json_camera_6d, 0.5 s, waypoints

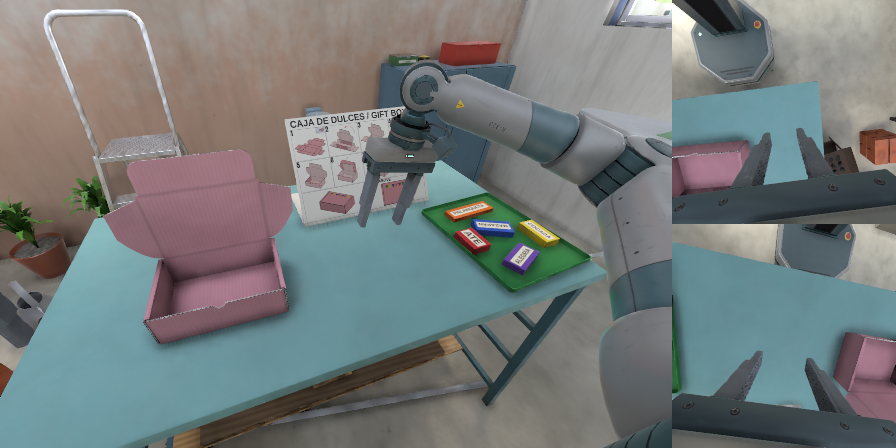R 93 -12 604, -18 80 58, -93 6 -36, 74. L -430 147 360, 0 80 60, -94 21 -28, 44. Base. Head -21 37. Camera 1314, 0 -80 -61
{"right": {"position": [0.093, -0.012, 0.604], "rotation": [0.324, 0.600, -0.732, -0.929, 0.058, -0.364], "gripper": 0.074}, "left": {"position": [-0.430, 0.147, 0.360], "rotation": [0.351, 0.565, -0.747, -0.936, 0.211, -0.280], "gripper": 0.044}, "base": [0.000, 0.000, 0.000], "head": [-0.360, 0.650]}

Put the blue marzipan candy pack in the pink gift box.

{"right": {"position": [0.267, -0.010, 0.624], "rotation": [0.135, 0.601, -0.788, -0.991, 0.078, -0.110], "gripper": 0.082}, "left": {"position": [-0.430, 0.148, 0.360], "rotation": [0.351, 0.565, -0.747, -0.936, 0.211, -0.280], "gripper": 0.044}, "base": [0.000, 0.000, 0.000], "head": [-0.360, 0.650]}
